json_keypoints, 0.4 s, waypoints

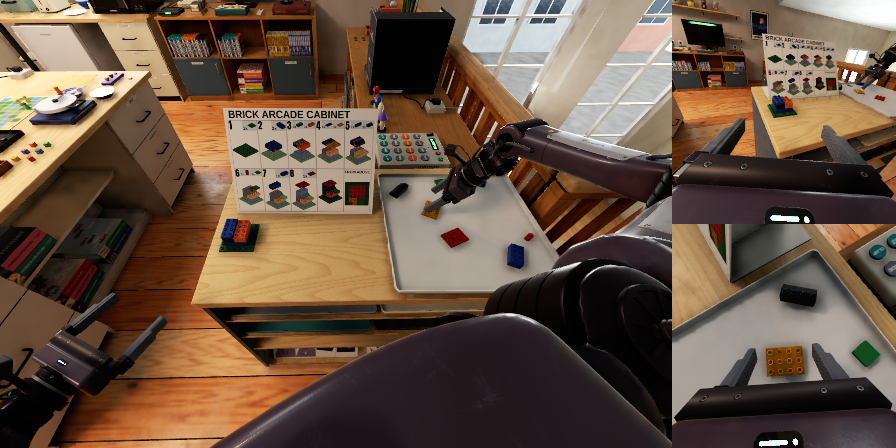R 441 -571 52, 41 26 -87, 54 -84 0, 79. L 461 198 130, 60 -78 -19, -79 -61 0, 110. Base. Head -31 51. Camera 119 -40 611, 54 -32 -78, -51 -86 0
{"right": {"points": [392.3, -602.0, 157.1, 414.5, -528.9, 52.1, 468.1, -612.1, 52.2]}, "left": {"points": [388.9, 291.4, 152.8, 409.9, 158.5, 130.0, 512.5, 238.2, 130.1]}, "base": [0.0, 0.0, 0.000], "head": [-0.534, 0.892]}

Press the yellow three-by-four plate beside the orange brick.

{"right": {"points": [390.8, -600.3, 126.0, 414.2, -527.6, 21.0, 467.0, -611.2, 21.5]}, "left": {"points": [389.0, 291.4, 152.6, 410.0, 158.4, 129.9, 512.7, 238.2, 129.9]}, "head": [-0.532, 0.892]}
